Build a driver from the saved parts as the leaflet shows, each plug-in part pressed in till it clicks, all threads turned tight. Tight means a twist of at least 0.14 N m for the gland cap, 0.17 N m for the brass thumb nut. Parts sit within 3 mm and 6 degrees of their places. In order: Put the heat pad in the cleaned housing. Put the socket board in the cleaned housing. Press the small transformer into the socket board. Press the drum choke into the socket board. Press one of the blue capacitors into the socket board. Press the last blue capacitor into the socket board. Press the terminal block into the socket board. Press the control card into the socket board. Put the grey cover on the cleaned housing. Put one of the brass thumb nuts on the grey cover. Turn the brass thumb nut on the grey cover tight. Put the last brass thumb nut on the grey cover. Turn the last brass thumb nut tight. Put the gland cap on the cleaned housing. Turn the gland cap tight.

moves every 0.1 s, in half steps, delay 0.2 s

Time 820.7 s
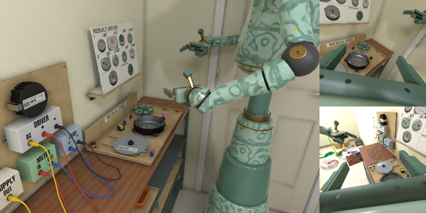C523 R543556576440515421420491559110e647534614 L519574481472515595595494529110e593527410

hold
B500501500
B500505499
B500511498
B500516497
B501521496
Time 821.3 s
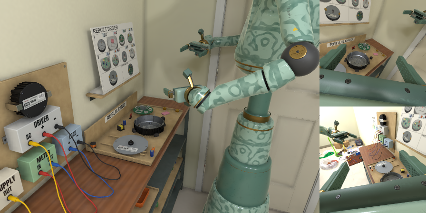C523 R543556576440515421420491559110e646534614 L519574481472515595595494529110e593527409

B501526495
B501531494
B501534493
B501538492
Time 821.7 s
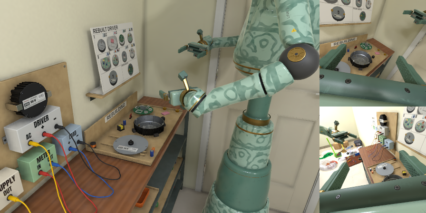C523 R539556568439515422421491560110e644534605 L514574473473515595596494528110e588527402

B501541492
B501544491
B501546491
B501548491
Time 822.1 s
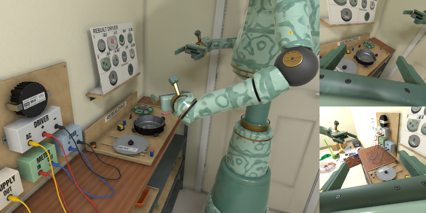C523 R533556554437515424422491562110e639534590 L506574460475515596596494526110e578527388

B501549490
B501550490
B501549490
B501548491
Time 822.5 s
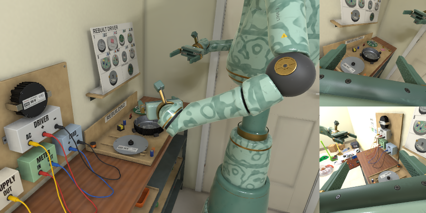C523 R525556538435515426424491564110e632534571 L495574444478515596597494523110e565527370

B501547491
B501546491
B501543491
B501540492
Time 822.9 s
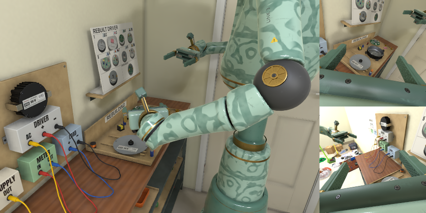C523 R517556521433515427426491567110e624534551 L484574429481515597598494520110e552527353

B501537493
B501533494
B501528494
B501524495
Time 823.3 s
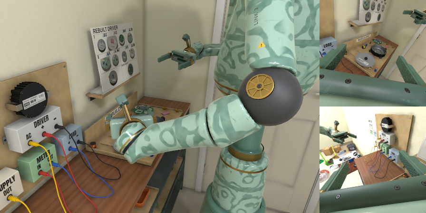C523 R510556508431515429427491568110e618534535 L474574417483515597598494518110e540527338

B500519496
B500514497
B500509498
hold
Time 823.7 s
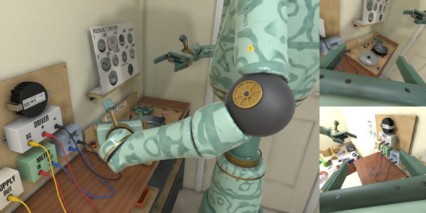C523 R505556501430515430428491569110e613534525 L469574410485515598598494516110e533527330

hold
hold
hold
R497498500500498497500
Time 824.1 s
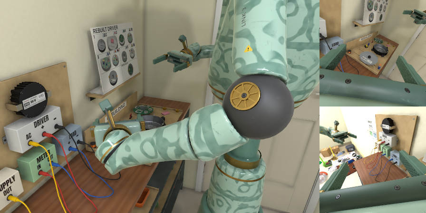C523 R505556500430515430429491569110e613534523 L468574409485515598599494516110e532527328

R492496500500496492500
R487494504501494487500
R484494510503492480500
R482492516503492475500
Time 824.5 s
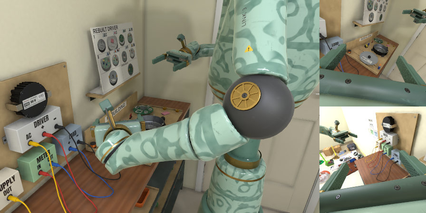C523 R504556500432518429427494568110e611534525 L468574409485515598599494516110e532527328

R477492523506494469500
R477490534510498462500
R477486548513502456500
R479484564516510453500e455438557
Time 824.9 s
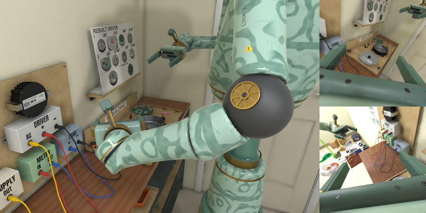C523 R500555503440531426423505564110e604528533 L468574409485515598599494516110e532527328

R480480582518520450500e459428558
R484472600521530450500e463420554
R487462617525540452500e470414550
R494450630525550455500e477410545
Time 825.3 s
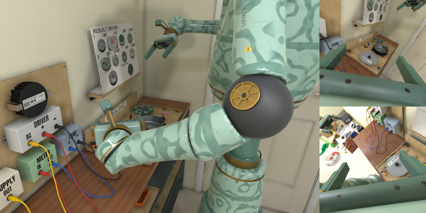C523 R494551520452562438436524573110e594516544 L468574409485515598599494516110e532527328

R500438641525562460500e486410540
R509424647527568467500e494408534
R518414648524572476500e500410528
R527406643523576483500e510416521
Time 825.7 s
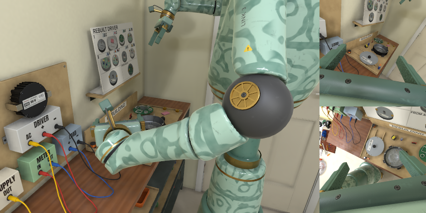C523 R493540549457586471479522595110e589496554 L468574409485515598599494516110e532527328

R535402634521576490500e513424516
R541404623520572497500e517432511
R544408606517566503500e517440508
R545416590514560506500e517450506
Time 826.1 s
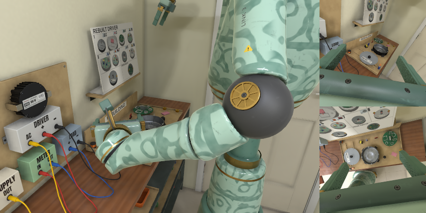C523 R499519580462592509536505593110e590478559 L468574409485515598599494516110e532527328

R542428574510550507500e518462501
R535442555507540507500e517470500
R528458540506530506500e511476500
R517474523506518503500
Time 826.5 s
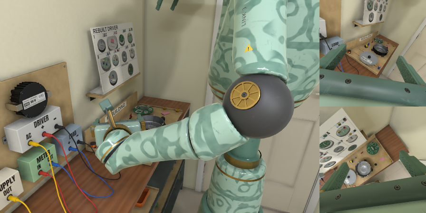C523 R508502599467588533571500571110e594467560 L468574409485515598599494516110e532527328

R507490510
hold
R500500500500500500500
hold
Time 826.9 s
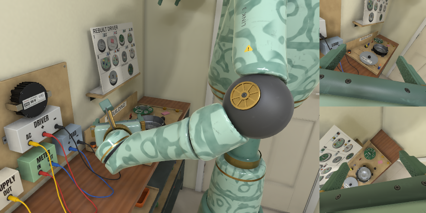C523 R511498603469587539578500562110e596464560 L468574409485515598599494516110e532527328

hold
hold
hold
R500498497
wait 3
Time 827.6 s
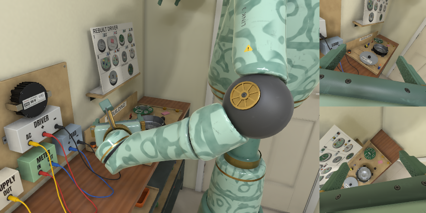C523 R511498603469587539578500562110e596464560 L468574409485515598599494516110e532527328

L500498500
R500502500
R500506500e500508500 Le501504496
R501510499e500512500
R501512499e500514500 L501498499
R500512500e500516500
R500516500e500520500 Le501506493
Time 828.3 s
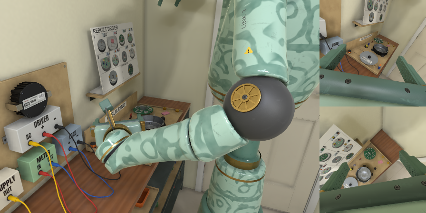C523 R511499603469587539578500562110e596465560 L468574409485515598598494516110e532528327

R500520500e500522500 Le501510490
R500524500e500526500 Le501514487
R500524500e500528500 L500498500e501514487
R501526499e501530501 Le501514487
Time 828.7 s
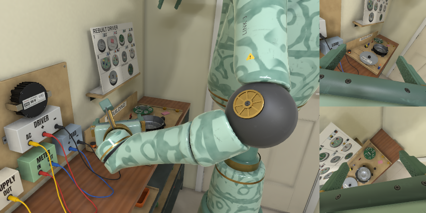C523 R511503603469587539578500562110e596469560 L468574409485515598599494516110e532529325

R501530499e501532501 Le500516486
R501532499e501534501 Le501516484
R500534500e500536500 L499498499e501518484
R500536500e500538500 Le501518484
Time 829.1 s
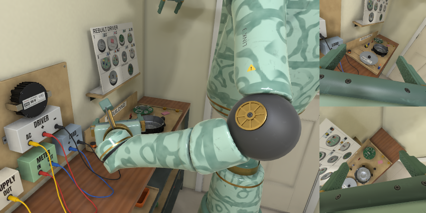C523 R511509603469587539578500562110e596476560 L468574409485515598599494516110e532533322

R500538500e500540500 Le500518483
R500538500e501540501 Le500518483
R503540500e501542501 Le499520484
R503542500e501544501 Le500520486
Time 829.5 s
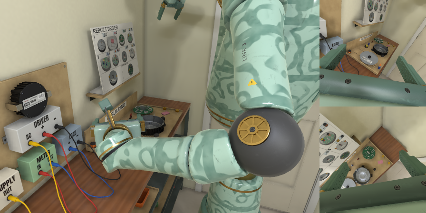C523 R511517603469587539578500562110e596484561 L468574409485515598599494516110e532536319

R500544500e501542501 Le500518486
R500544500e500542500 L500498500e499518487
R500542500e501542501 Le499518487
R500540500e501540501 Le499518487
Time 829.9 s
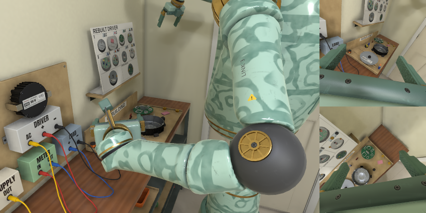C523 R511527603469587539578500562110e596493561 L468574409485515598599494516110e532540316

R500538500e501540501 Le499518487
R500538500e499542501 L499498499e500520489
R501540499e500542503 Le500520489
R500540497e501542501 Le499518490
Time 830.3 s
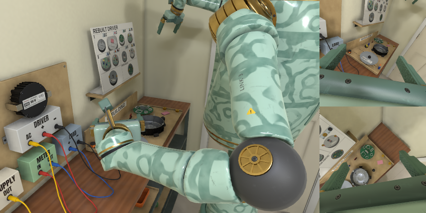C523 R511536603469587539578500562110e596502561 L468574409485515598599494516110e532544313

R500536500e500538503 L500500500e499518490
R500538500e500540503 Le500520492
R500538500e500540503 Le500520492
R500538500e500540503 Le500520492
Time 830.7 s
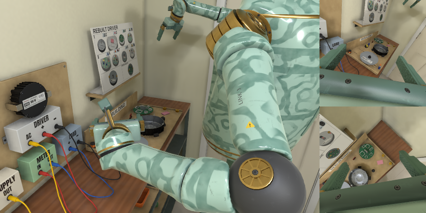C523 R511544603469587539578500562110e596511561 L468574409485515598599494516110e531548311

R500540500e500542503 Le500520492
R501540499e500544503 Le501522493
R501540499e500544503 Le501522496
R500534500e500536503 L500500500e501520496
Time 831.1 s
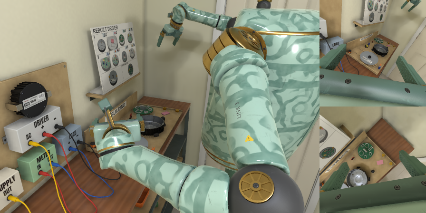C523 R511553603469587539578500562110e596520562 L468574409485515598599494516110e531552309

R501532501e500534503 Le501520496
R500534500e500536503 Le501520496
R500534500e500536503 Le501520496
R500532500e500536503 L500500500500498500500e503522497
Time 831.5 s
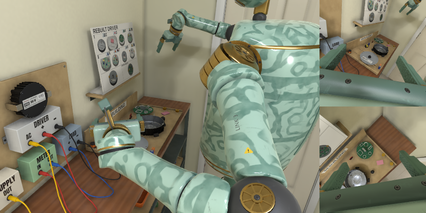C523 R511561603469587539578500562110e596529562 L468574409485515598599494516110e531557308

R500530500e500538503 Le501524499
R501530499e499538504 L499500499e501526499
R501526499e499536504 Le500526500
R500524500e500530503 L500500500e500522500
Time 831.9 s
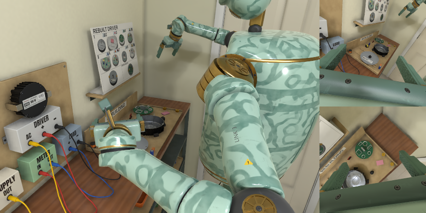C523 R511569603469587539578500562110e596537563 L468574409485515598598494516110e531561307

R500522500e500524503 Le500516500
R501520499e500520503 Le500514500
R501516499e501518501
R500514500e500516500 Le500512500
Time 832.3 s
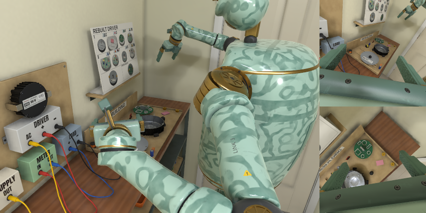C523 R511574603469587539578500562110e596544564 L468574409485515598598494516110e531565307

R500510500e499510501 L500502500
R500508500e503510500
R500504500e500508500
hold
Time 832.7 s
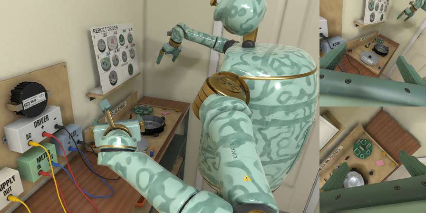C523 R511577603469587539578500562110e596547564 L468574409485515598598494516110e531568307

hold
hold
R500506500e500508500 L500506500e501518504
R500518500e500520503 L500516500e506542508
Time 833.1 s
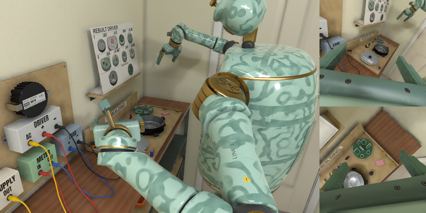C523 R511578603469587539578500562110e596548564 L468574409485515598598494516110e531568307

R500530500e500532503 L500528500e506556511
R500538500e500542506 L500538500e504564513
R500546500e500550506 L499546501e506572514
R500554500e500554506 L499552501e507576516
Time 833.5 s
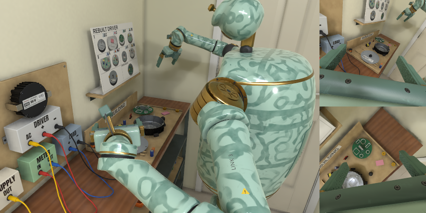C523 R511581603469587539578500562110e596552565 L468577409485515598598494516110e532575309

R500558500e500554506 L500556500e508572517
R501550501e500550506 L500550500e507564516
R500542500e500546506 L500542500e506556514
R500540500e497542506 L501538499499500499500e506550511
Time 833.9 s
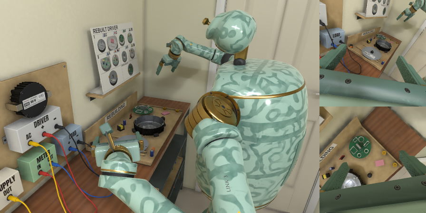C523 R511595603469587539578500562110e596563566 L468590409485515598598494516110e534591312

R500542500e497542506 L501540499e504550513
R500538500e499542507 L500540500e504550513
R500540500499500499500e499544507 L500540500e504552513
R500542500e499546507 L500540500e506554514
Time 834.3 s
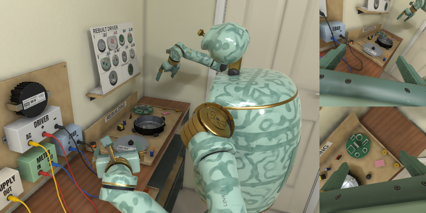C523 R511604603469587539578500562110e596573567 L468599409485516598598493516110e535603315

R500542500e500546506 L500542500e504554516
R500542500e501546507 L500542500e506556517
R501542499e501548507 L501544499e506564523
R501544499e501550507 L500546500e506582531
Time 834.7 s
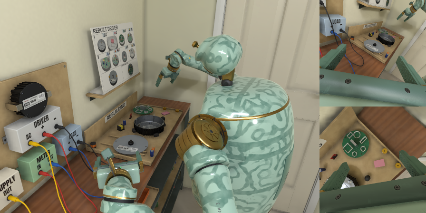C523 R511613603470587539578500562110e596583569 L468609409485516598598493516110e536615318

R500542500e501550507 L496548501499500499500e499576530
R501542501e501548507 L492552506499500496500e492554517
R501536499501500501500e501546507 L492550506499502496500e490538507
R501528499e500542506 L493540504497500497500e490532504
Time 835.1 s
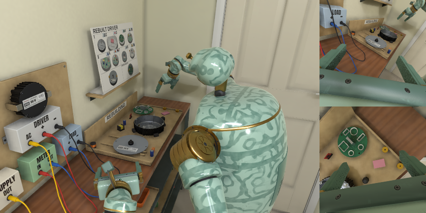C523 R511622603470587539578500562110e596594570 L467619410485516598598492517110e537630324

R503518500e500532506 L496526501497500497500e492524503
R503506500e500516503 L499512501
R501498499e500504500
hold
